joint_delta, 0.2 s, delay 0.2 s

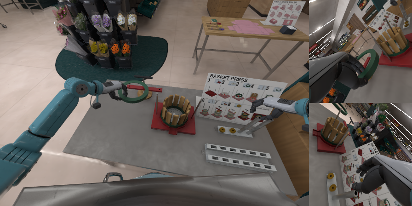R joints 73 99 -97 99 118 -27 -49, 372 -518 231, 7 -4 -100, 90 44 5, 31, tips 15 24 125, 24 70 126, 6 70 126. L joints 32 34 -31 99 58 -57 -18, 521 151 227, 17 -17 -97, -66 72 -24, 18, tips 15 -30 124, 24 -63 125, 7 -63 126. Torso joints 407. Base. Head -3 53. Camera 112 -4 695, 60 -3 -80, -5 -100 0

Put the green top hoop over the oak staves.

R502477469399616490450501t500500500i500500500m500500500 L596441464544497406563485t501484496i499509497m499509496 B500500500
